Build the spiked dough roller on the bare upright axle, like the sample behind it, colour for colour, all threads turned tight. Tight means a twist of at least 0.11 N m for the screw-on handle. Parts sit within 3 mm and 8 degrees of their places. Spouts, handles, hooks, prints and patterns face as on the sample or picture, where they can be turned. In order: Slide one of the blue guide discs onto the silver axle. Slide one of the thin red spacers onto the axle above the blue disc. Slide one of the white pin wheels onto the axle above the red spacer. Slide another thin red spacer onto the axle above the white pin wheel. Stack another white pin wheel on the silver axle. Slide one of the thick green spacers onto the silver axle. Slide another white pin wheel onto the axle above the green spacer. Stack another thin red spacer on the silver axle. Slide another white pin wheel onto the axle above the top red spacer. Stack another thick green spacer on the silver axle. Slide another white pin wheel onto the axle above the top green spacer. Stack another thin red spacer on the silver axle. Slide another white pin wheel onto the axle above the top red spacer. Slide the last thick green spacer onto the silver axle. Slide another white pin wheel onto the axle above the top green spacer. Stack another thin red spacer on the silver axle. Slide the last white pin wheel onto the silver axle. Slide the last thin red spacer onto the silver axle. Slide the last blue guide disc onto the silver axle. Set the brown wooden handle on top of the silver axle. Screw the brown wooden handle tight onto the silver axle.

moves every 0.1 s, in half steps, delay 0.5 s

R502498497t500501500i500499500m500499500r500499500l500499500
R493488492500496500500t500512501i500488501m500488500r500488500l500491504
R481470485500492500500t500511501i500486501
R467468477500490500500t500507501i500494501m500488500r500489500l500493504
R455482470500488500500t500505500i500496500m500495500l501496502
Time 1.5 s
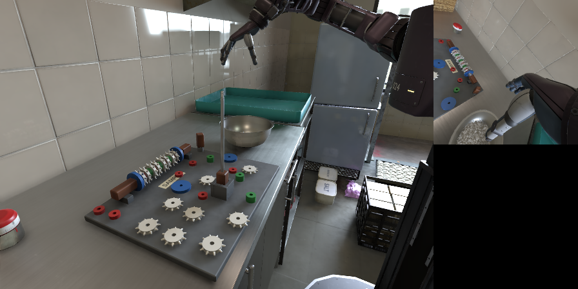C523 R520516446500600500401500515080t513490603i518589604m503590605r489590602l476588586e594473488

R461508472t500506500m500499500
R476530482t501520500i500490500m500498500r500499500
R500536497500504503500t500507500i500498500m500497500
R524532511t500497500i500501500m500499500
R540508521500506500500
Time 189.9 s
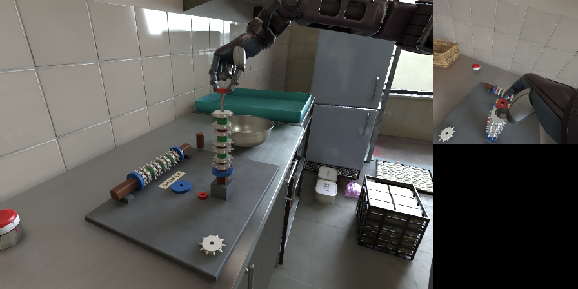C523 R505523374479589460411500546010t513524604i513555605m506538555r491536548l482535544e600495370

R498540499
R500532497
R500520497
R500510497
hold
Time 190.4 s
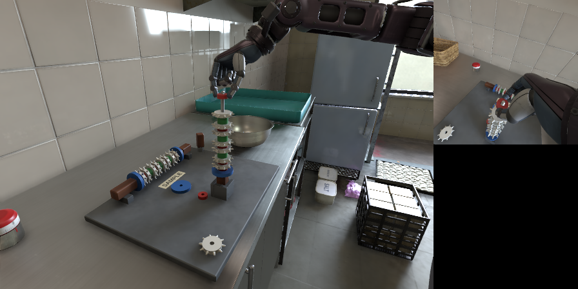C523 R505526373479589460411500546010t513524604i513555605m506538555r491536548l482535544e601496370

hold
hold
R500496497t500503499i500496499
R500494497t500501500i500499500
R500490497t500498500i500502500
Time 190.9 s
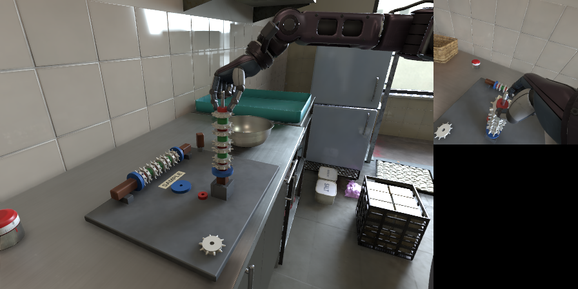C523 R505533374479589460411500546010t513524604i513555605m506538555r491536548l482535544e601499370

R502484501t500496500i500504500
R509478517t500489500i500511500m500500502r500500501l500500501
R519472535500502500500t500487500i500513500m500499504l500499503
R526458548i500510500m499499506r500498503e512484494
R528444555500502500500r500498504l501498504e508484496
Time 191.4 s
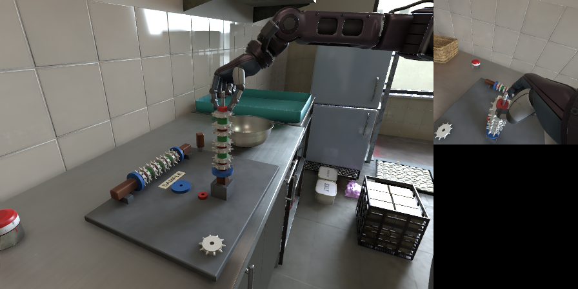C523 R505532374479589460411500546011t512523604i512556605m506538555r491536548l482535544e601498370

R525436550i500501500m500500503r500499502e498482499
R519440535501498498500m500500502r500500502
R511450521r500500502l500500502
R505462509500498500500
R502480501r500500502
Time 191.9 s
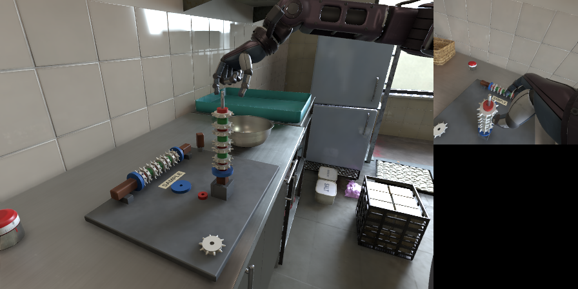C523 R510524382478589460412500547030t512510604i512569605m505537560r491535551l482534546e603497369

hold
hold
hold
B500495503
B499487508
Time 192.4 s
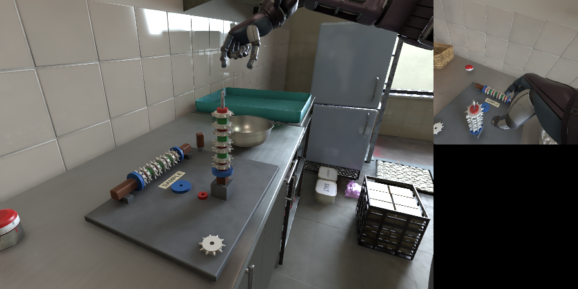C523 R513511389479589460411500546032t512508604i512570605m505537562r491534554l482533550e601493369

B498477515
R505500504 B497468521
B496460526
B496454530
B496449534
B496446536
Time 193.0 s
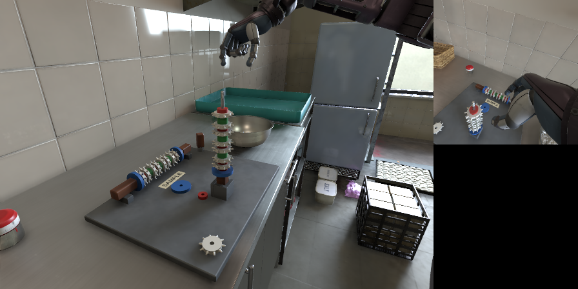C523 R513511390480589459411500545032t512508604i512570605m505537562r491534555l482533550e601493371

B495442537
B495441538
B496442538
B496446536
B496450532
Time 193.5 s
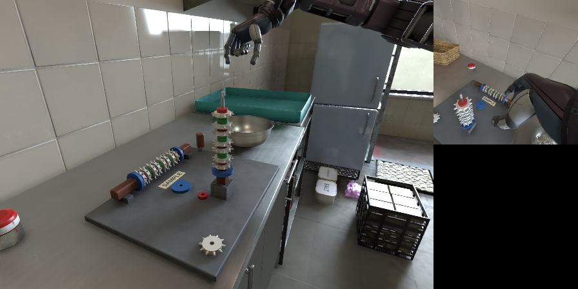C523 R516511401484589457406500535032t512508604i512570605m505537562r491534555l482533550e605493389

B496456529
B497463524
B497471519
B498480513
B499490507
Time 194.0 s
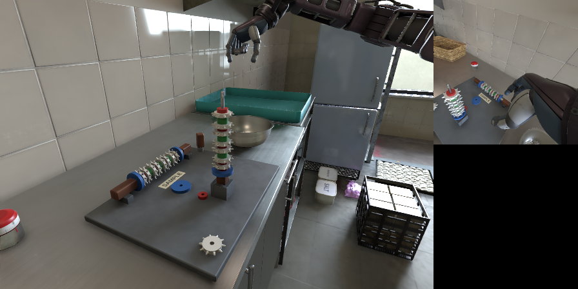C523 R518511415490589455403500522032t512508604i512570605m505537562r491534555l482533550e608493415

hold
hold
hold
hold
hold
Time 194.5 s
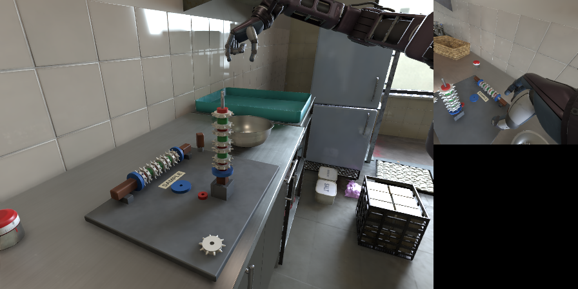C523 R518511422493589455401500515032t512508604i512570605m505537562r491534555l482533550e607493430

hold
hold
hold
hold
R501506496501504498500
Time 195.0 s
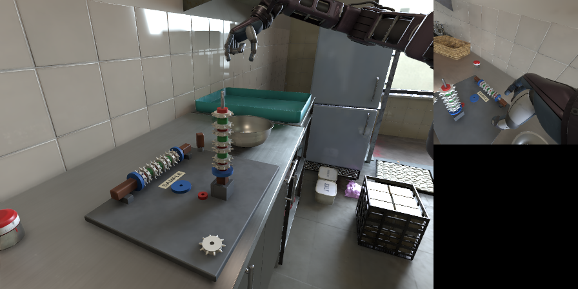C523 R518511422493589455401500515032t512508604i512570605m505537562r491534555l482533550e607493431

R499520489504512495500
R499536479507522491500e513498500
R499548469509528492500e518494499
R503554457508530496500e524494498
R507556445504528501500e527494498
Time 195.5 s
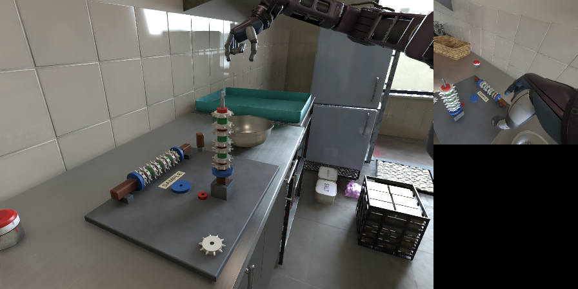C523 R518511422493589455401500516032t512508604i512570605m505537562r491534555l482533550e607493431

R512550439499524507500e522496497
R515540435493516509500e524500498
R514528443491510508500e518502499
R509516462494504505500e513502500
R503506482e506498499
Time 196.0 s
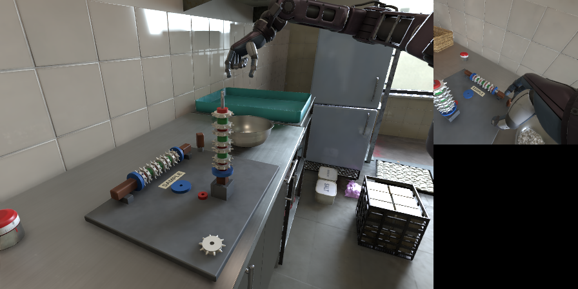C523 R518523415489592462407504536032t512508604i512570605m505537562r491534555l482533550e611492431

Re503500500
hold
R500500497
R501498496t500501500
R497488488t501506500i501495500
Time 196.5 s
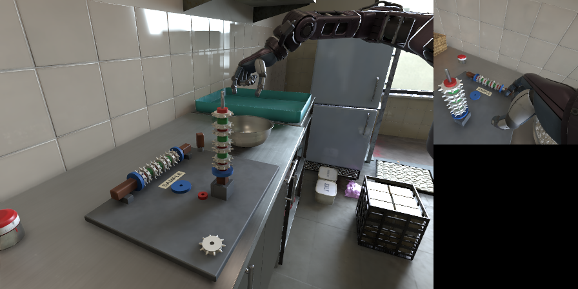C523 R521531403479589460411500546032t512508604i512570605m505537562r491534555l482533550e615491430

R492476478t500502500i500498500
R481466455t500506500i500494500
R473460434500498500500t500499500i500501500
R468456414500496500500
R465458405500496500500e428444482
R467466399500496500500e424442477
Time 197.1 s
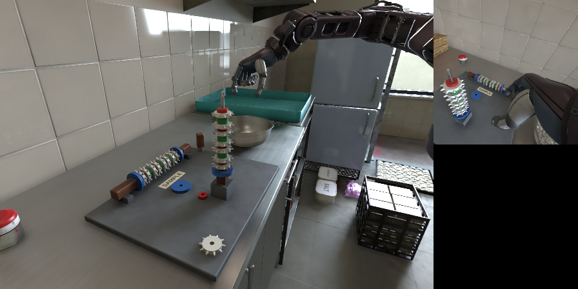C523 R521530402479589460411500546030t513510604i513569605m505537562r491534555l482533550e615491430

R470476396500494500500e424448471
R474494394499492502500e420460466
R472512395499490502500
R473536401500490500500
R473556411500492500500
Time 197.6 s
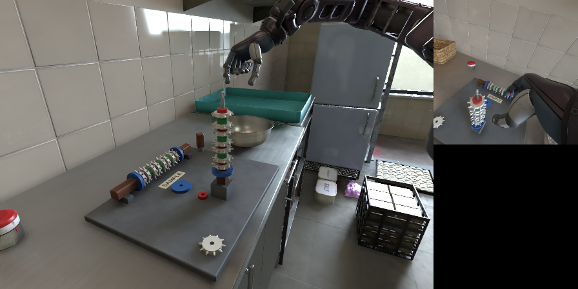C523 R514520385480589459410500544028t513511604i513567605m505537562r491534555l482533550e601480428

R479574423500494500500
R485586435e421544472
R492594445499500502500e426556471
R496598454499504502500e434568474
R497602458e440580473
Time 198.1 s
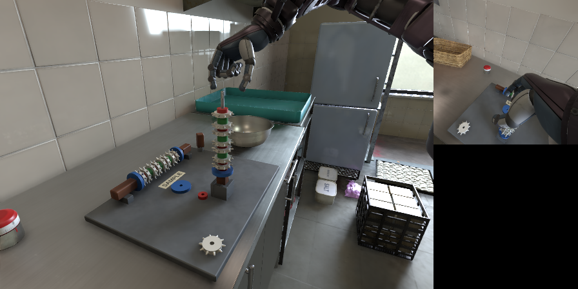C523 R506521359483589458407500538028t513511604i513568605m505537562r491534555l482533550e579471419

R498604460500506500500e447586474
R500604464500506500500e455586470
R500604467500508500500e462590468
R501592473500506500500
R500582477500504500500
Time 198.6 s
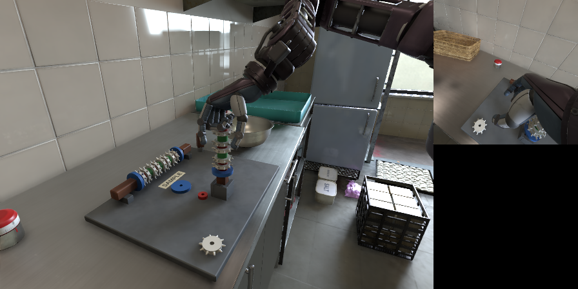C523 R502543343484589458407500536028t513511604i513568605m505537562r491534555l482533550e558483411

R499560484500504500500e489550479
R500542490e492530484
R499522494
hold
hold
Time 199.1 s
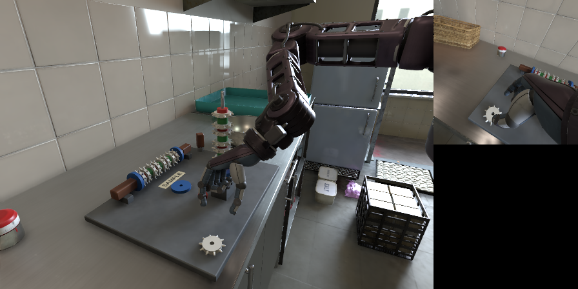C523 R502570334482589458409501541028t513511604i513568605m505537562r491534555l482533550e547506404

hold
hold
R494508498
R490520497
R488526496
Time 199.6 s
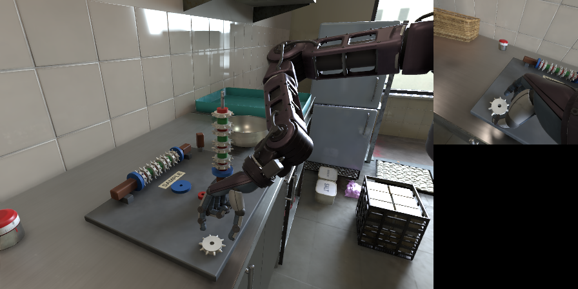C523 R501580332481589458409501542028t513511604i513568605m505537562r491534555l482533550e546513400

R490526497
R495522496502500501500
R498516496
hold
hold
hold
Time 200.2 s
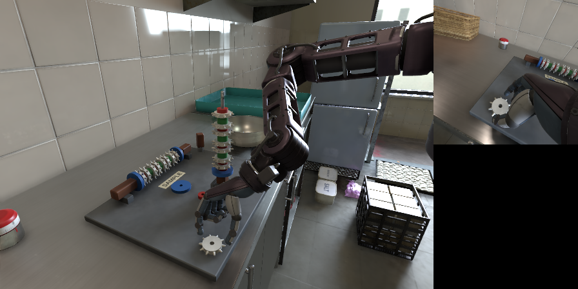C523 R500583332481589458409501542028t513511604i513568605m505537562r491534555l482533550e545516399

Rt500505500i500495500
hold
Rt500505500i500495500
Rt500504500i500495500
Rt500504500
hold
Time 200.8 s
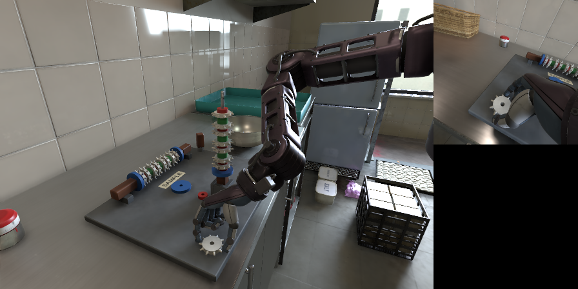C523 R499586332481589459409500542029t513511604i513568605m505537562r491534555l482533550e545519398

R501500498i500496499
Rt500509498i501490498m500500498r500500498l500500498
Rt501514497i502485496m500500497l501500498
Rt501515497r500500498
R500490500t501515497i502485497m500500497r500500498l501501498
R502474501m500500497r500500498e498476503
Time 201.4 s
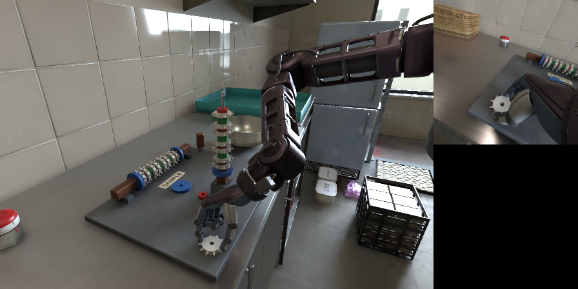C523 R499586332481589459409500542020t513516605i513562606m505537562r491534555l482533550e545519398

R504448505r500500498l500500498e500456513
R504424511500498500500m500500497r500500498l500500498e507440523
R507404518e514424528
R508394522500496500500m500500498r500500498l500500498
R509388525m500500498r500501498e530406530
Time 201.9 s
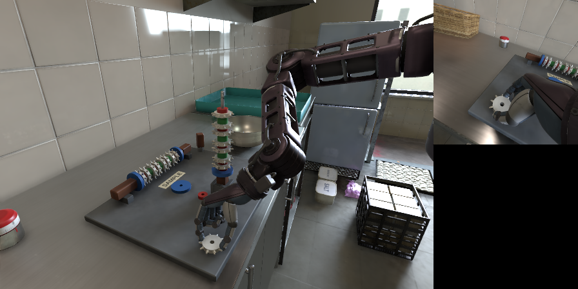C523 R499585332481589459409500542018t513517604i513560605m505537558r492534552l482533547e546518399

R508388526500496500500e538404529
R508388526500496500500e546406528
R508390529500496500500i501486496m500501499r500501499l500501499e555414527
R510392536500496500500e565420527
R514396544e575430528
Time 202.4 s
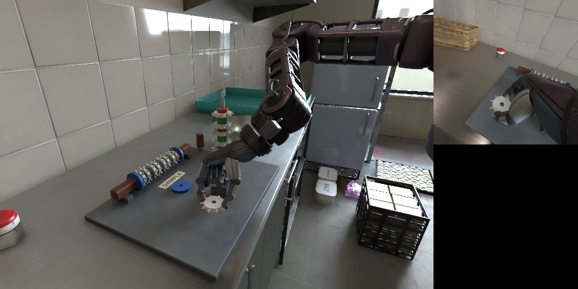C523 R500563337481589458409500541018t513517604i514560606m505537555r492534550l482534545e548502405

R516404555e582444528
R516412568500504500500
R518432582500508500500
R519454593501510498500
R518480595501510498500
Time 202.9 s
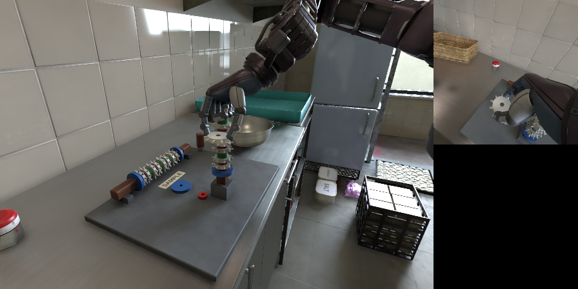C523 R502534346482589458407500538019t513517604i513559605m505538553r492535548l482534543e561479412

R515500588500508500500e568526530
R510514569
R504516546503504500500
R500514526
R500506510t501511498i501491498r500501499l500501499
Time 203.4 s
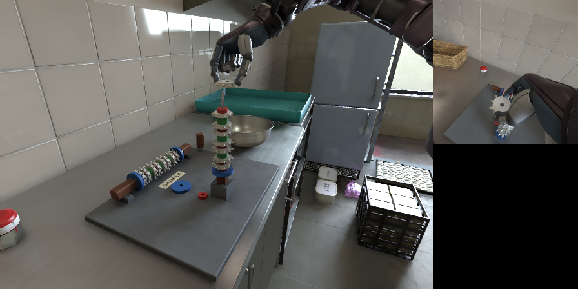C523 R507516367480589459410500543019t513517604i513559605m505538553r492535548l482534543e584471421

R500502500t501507499i500495499
Rt499495501i499507502m500497508r500497505l501498505
Rm500499510r500498508l501498507
Rt499495501m500500508
Rl500500503
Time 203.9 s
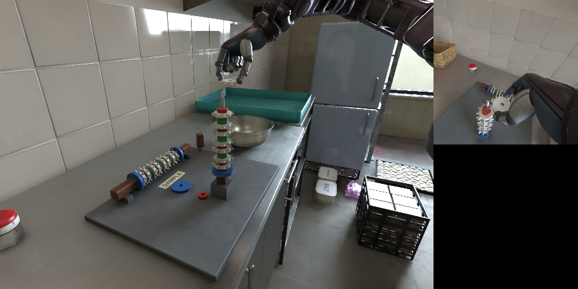C523 R509519381479589460411500546016t513519604i513557605m505538553r492535548l482534543e595477426

R501506498t500491500i500509500
R503516502t500491500r500500501
R507538508
R511560511
R515582514
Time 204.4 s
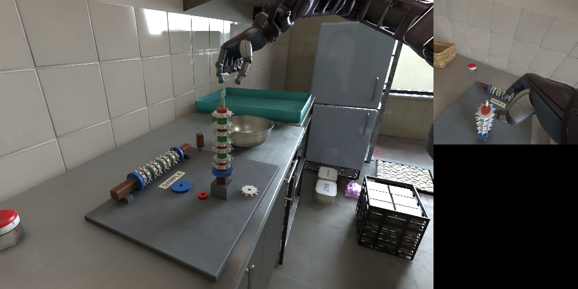C523 R509519381479589460411500546015t513520604i513559605m505536562r492534554l482533549e595477426

R516594515500498500500e515544514
R515600517
R516602515
R517598513500498500500
R519590512
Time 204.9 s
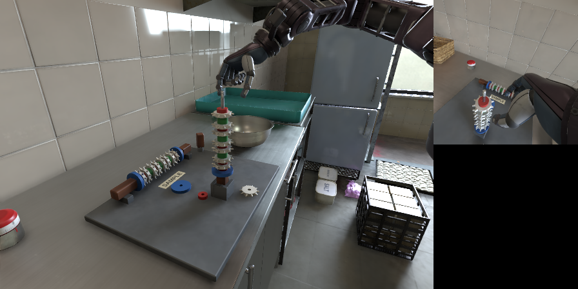C523 R511529383479589460411500546028t513511604i513567605m505537562r492534556l482533550e596482428

R519578505500496500500
R518560493500494500500
R520550478e496524502
R528546461
R532546449500502500500
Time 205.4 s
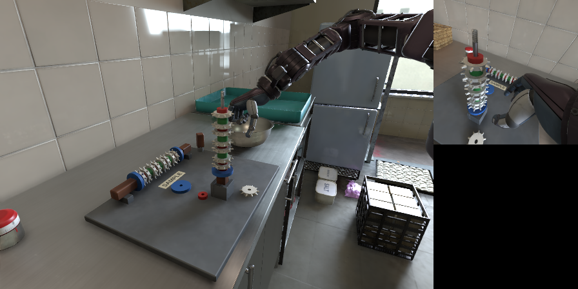C523 R515555388480589459410500545028t513511604i513568605m505537562r492534556l482533550e598495431

R532548446
R523544457500502500500
R510536475500502500500
R503524487
R499510494
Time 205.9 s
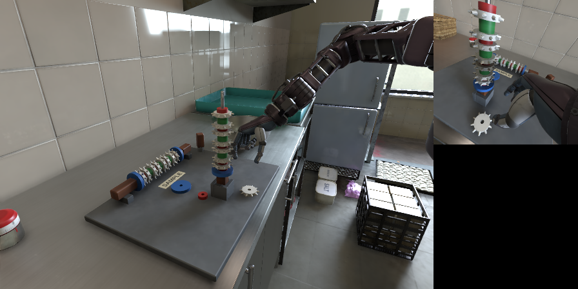C523 R521570383481589459409500542028t513511604i513568605m505537562r492534556l482533550e599504431

R500502497
hold
hold
R494510498
R488520496
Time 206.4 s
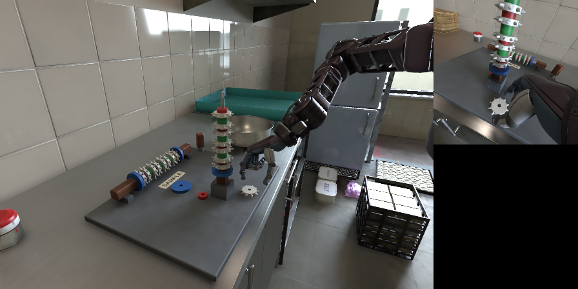C523 R525580376480589459410500544028t513511604i513568605m505537562r492534556l482533550e595513430

R488526496
R490526497
R494520498
R497514498
hold
hold
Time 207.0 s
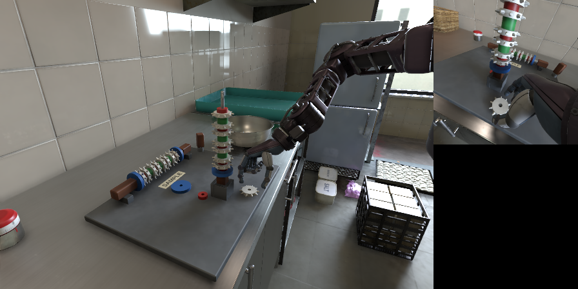C523 R523582375480589459410500544028t513511604i513568605m505537562r492534556l482533550e594515430

hold
hold
Rt500506500i500495500
hold
Ri500495500
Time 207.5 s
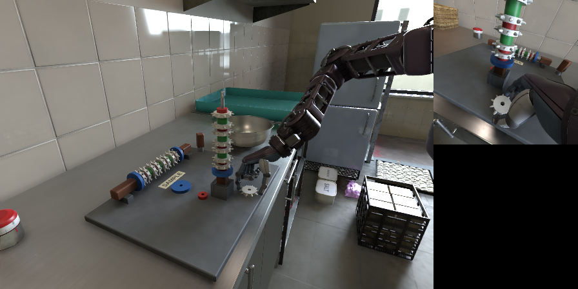C523 R522586375480589459410500544028t513511604i513568605m505537562r492534556l482533550e592518429

Rt500504500i500495500
Rt500504500
Ri500495499
Rt501510498i501490498m500500498r500500498l500500498
Rt501515497i502485496m500500497
Rr500500497l501500498
R500484500t501515496i502484496m500500497l501501498e500484503
R502464504500496500500r500500498e509468507
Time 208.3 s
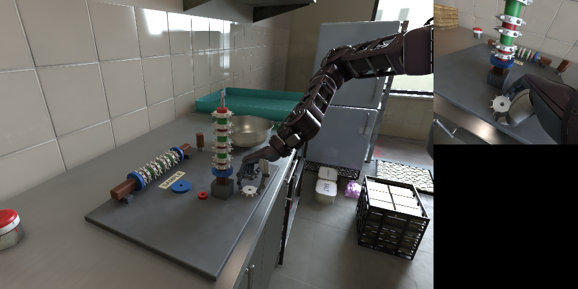C523 R522586375480589459410500544020t513516605i513562606m505537562r492534556l482533550e592518429

R503440515500488500500m500500497r500500498l500500498e526446512
R501420528500482500500r500500498l500500498
R491406538
R482400539500498500500m500500498r500500498l500500498e538440504
R481396538500506500500e539450502
